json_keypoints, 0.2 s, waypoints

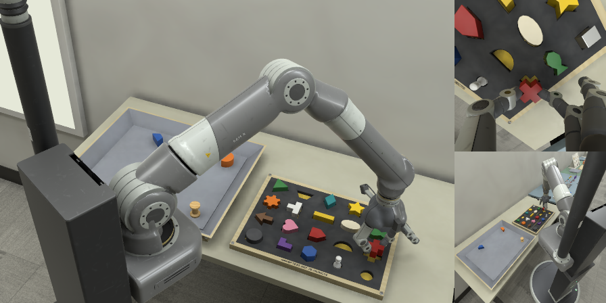R 644 -254 867, 3 -1 -100, 94 -33 3, 31, tips 0 -28 176, 30 100 174, 0 26 178, -30 111 168. Base. Camera -369 -734 2042, 52 57 -64, 75 -66 2
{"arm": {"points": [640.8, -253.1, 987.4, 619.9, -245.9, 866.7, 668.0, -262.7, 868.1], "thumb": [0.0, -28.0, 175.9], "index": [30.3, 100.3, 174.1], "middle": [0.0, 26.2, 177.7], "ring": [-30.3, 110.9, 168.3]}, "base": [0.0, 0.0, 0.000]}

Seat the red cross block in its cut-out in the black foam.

{"arm": {"points": [640.3, -252.9, 982.2, 627.1, -248.4, 861.7, 661.1, -260.3, 862.9], "thumb": [0.0, -23.6, 174.9], "index": [30.3, 100.2, 174.2], "middle": [0.0, 19.3, 176.0], "ring": [-30.3, 111.1, 168.3]}}
